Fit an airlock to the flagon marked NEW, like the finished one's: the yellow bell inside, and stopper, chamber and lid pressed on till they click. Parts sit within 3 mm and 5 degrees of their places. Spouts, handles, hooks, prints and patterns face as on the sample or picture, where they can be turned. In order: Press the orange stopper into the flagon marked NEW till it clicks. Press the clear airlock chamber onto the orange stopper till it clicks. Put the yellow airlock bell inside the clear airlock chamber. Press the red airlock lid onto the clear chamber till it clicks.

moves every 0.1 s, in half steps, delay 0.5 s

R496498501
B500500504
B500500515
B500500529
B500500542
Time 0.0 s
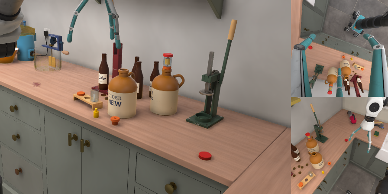C519 R466543506500600500432500573175t500404700i583548700m417548700e445480420

B500500554
B500500564
B500500570
B500500573
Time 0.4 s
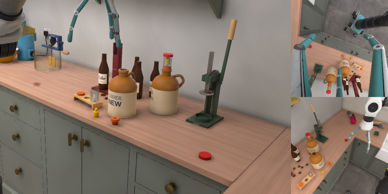C519 R466543509500600500429500571175t500404700i583548700m417548700e447480422

B500500573
B500500569
B500500563
B500500554
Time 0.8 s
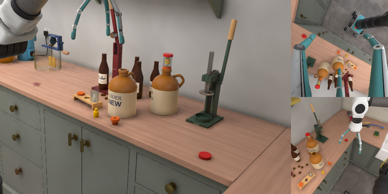C519 R463543528500600500418500558175t500404700i583548700m417548700e459480437

B500500543
B500500530
B500500516
hold
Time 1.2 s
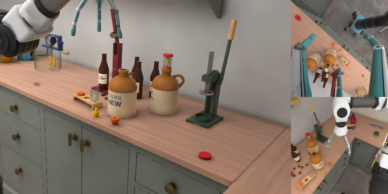C519 R456543551500600500408500539175t500404700i583548700m417548700e471480461

hold
hold
hold
hold
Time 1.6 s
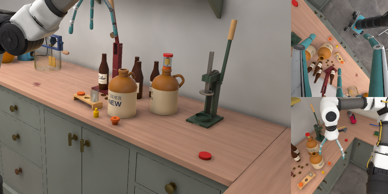C519 R450543563500600500404500528175t500404700i583548700m417548700e476480477

hold
R496500499
R500510500500496500500t500506500i495497500m505497500
R505526503500492500500t500512500i490494500m510494500
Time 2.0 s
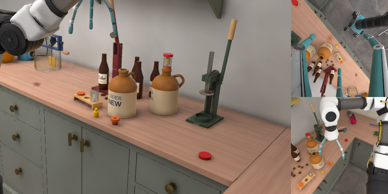C519 R450543562500600500404500528175t500404700i583548700m417548700e476480478

R512552509500486500500t500512500i490494500m510494500
R521576515500480500500t500511500i491495500m509495500
R530602521500474500500t500511500i490495500m510495500
R535622524500472500500t500511500i491495500m509495500
R537632525500470498500t500511500i491495500m509495500e552570524
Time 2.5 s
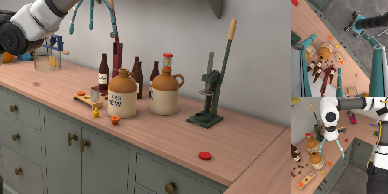C519 R450545563500600500403500526166t500411700i577545700m423545700e477481479

R537636525502470498500t500511500i491494500m509494500
R537638525502468498500t500511500i491494500m509494500
R537638527502468498500t500511500i490494500m510494500
R537638525500468500500t500511500i490495500m510495500
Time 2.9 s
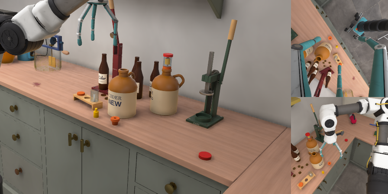C519 R454557565500600500401500516139t500424700i566538700m434538700e480485481

R535638524500470500500t500511500i490495500m510495500
R535638524500472498500t500512500i490494500m510494500
R535638524502476498500t500512500i490494500m510494500
R532634522502482498500t500510500i490494500m510494500e521552542
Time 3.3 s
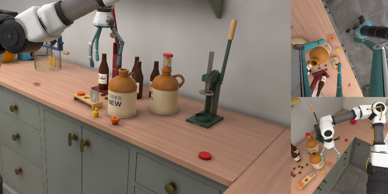C519 R461582570500600500400500497108t500441700i553530700m447530700e489497487

R531626519502488498500t500505500i496497500m504497500
R523614516t500503500i495497500m505497500
R520600513t500507499i492496499m508496499
R512582509t500501500i498499500m502499500
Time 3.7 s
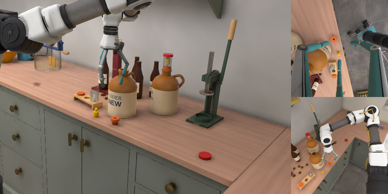C519 R468604574500600499402500481078t500456700i540523700m460523700e492503494

R509566506
R503550503m498501500
R502534500
R498518500
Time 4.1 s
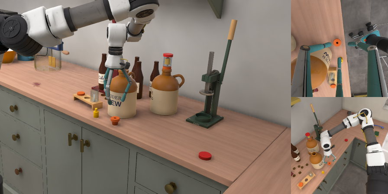C519 R472621577500600500403500476064t500462700i534519700m466519700e494508500

hold
hold
hold
hold
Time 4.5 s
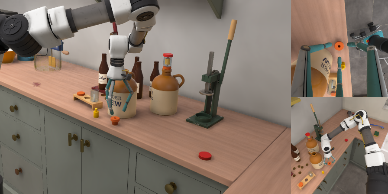C519 R474632578500600500403500476062t500463700i532519700m468518700e495511506

hold
hold
R495496497
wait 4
R496504499
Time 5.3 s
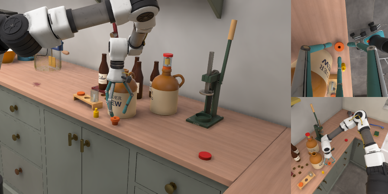C519 R474634579500600500403500476062t500463700i533519700m468518699e495511508

R496514501
R498528502
R498536502
R498536500
R496528499
hold
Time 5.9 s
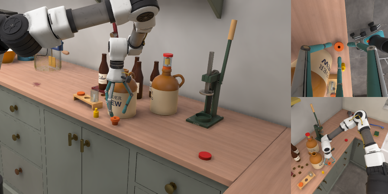C519 R473634578500600500403500476062t500463700i533519700m468518699e495511508

hold
hold
hold
R498502500
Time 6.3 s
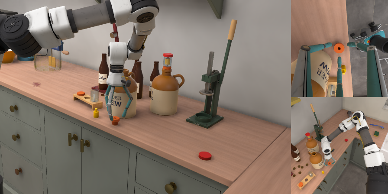C519 R474639579500600500403500476062t500463700i533519700m468518699e495513511

R500504502
R500504502
hold
hold
hold
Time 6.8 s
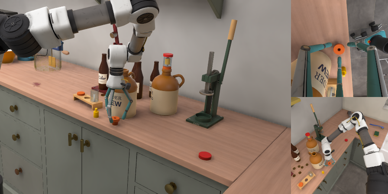C519 R473641579500600500403500476062t500463700i533519700m468518699e495513512

hold
Rt500506500i495497500m505497500
Rt500512500i490494500m510495500
Rt500513500i489494500m510494500
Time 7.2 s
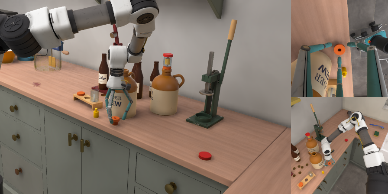C519 R474642579500600500403500476062t500463700i533519700m468518699e495514513

Rt500511500i489494500m510494500
Rt500505498i494497498m505497498
Rt500515494i480488492m519489493
Rt500527489i467480484m533481485
Rt500531488i461477481m538478482
R496490499t500529489i462477482m538477482
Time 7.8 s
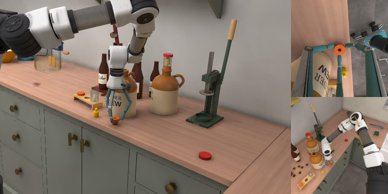C519 R474642579500600500403500476041t500474700i524514700m477514699e495514513

R496478499t500528490
R496456499
R496428499e504490456
R496400499
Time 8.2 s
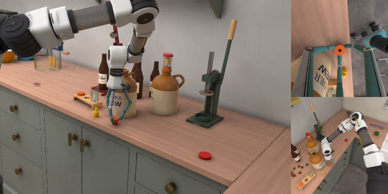C519 R474643579500600500403500476036t500477698i521513699m479513699e495514513

R497376503
R496362507
R499354512
R498352518
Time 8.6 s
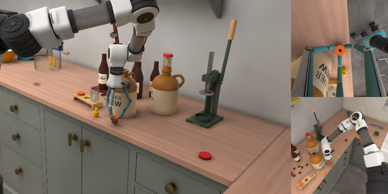C519 R474640579500600500403500476035t500478698i521513699m479513699e495513512

R501352525e486462480
R500356537
R501360549i461478482
R503372566
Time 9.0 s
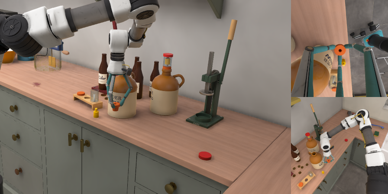C519 R474623580501600501403501476035t500478698i521513699m479513699e494509503

R507386586
R508412598
R510440603
R507468596
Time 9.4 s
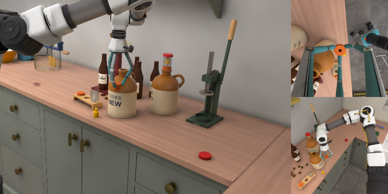C519 R474600584501600500403501476035t500478698i521513699m479513699e492501500

R506488583
R504504562t500527491
R501512539e497518538
R501512521
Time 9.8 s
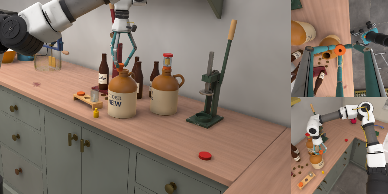C519 R476582596500600500403500476035t500478698i521513699m479513699e486492509

R500508508
hold
hold
hold
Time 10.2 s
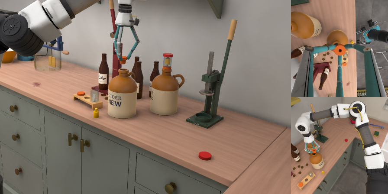C519 R478579610500600499403500476035t500478698i521513699m479513699e481490522

hold
R498510498
R503520497i462477481m539477481
R503530497
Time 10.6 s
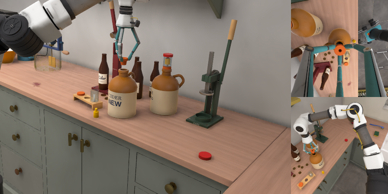C519 R478581613500600500403500476035t500478698i521513699m479513699e481491524

R500534498
R497532497
R497530497
R497526497
R498524498
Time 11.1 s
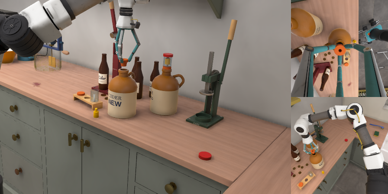C519 R479583613500600500403500476035t500478698i521513699m479513699e482492525

R498520500
R496518499
R497520497
R499522496
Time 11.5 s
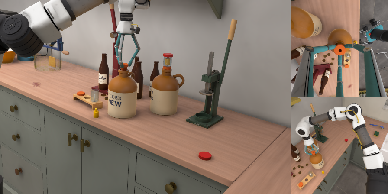C519 R479588613500600500403500476035t500478698i521513699m479513698e482494525

R499528496t500527491i461479482m537478483
R500532498
R501534496t500530489i462479483m536479484
hold
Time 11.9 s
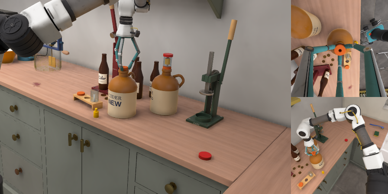C519 R479591613500600500403500476035t500478698i521512699m480513698e483495526

hold
R501530496
R501522496
R501510496
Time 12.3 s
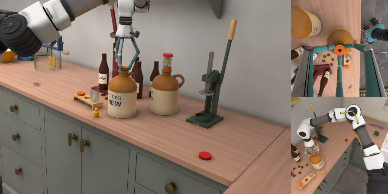C519 R478592613500600501403501476035t500477698i522511698m480512697e483495526

R501502496
R501494496
R499492496
hold
